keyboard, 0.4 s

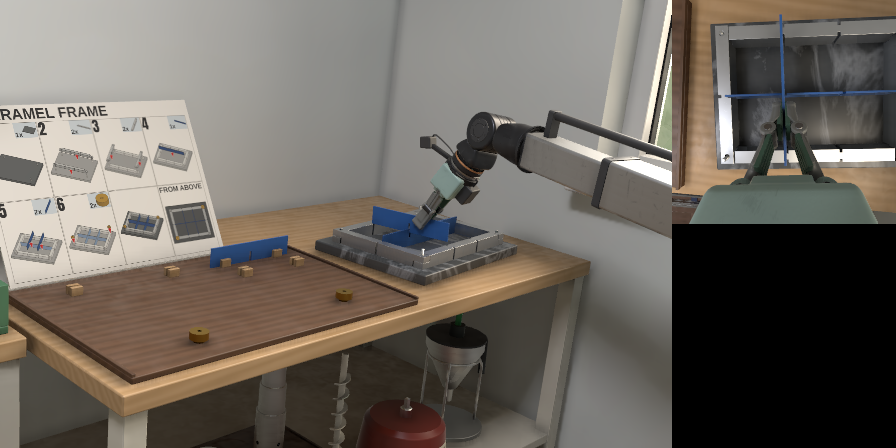R 209 438 1711, -42 84 34, 63 0 78, 2. Base. Camera 521, 2 26 97, 100 -9 0

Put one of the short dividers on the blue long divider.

> d2 f3 w3 x2
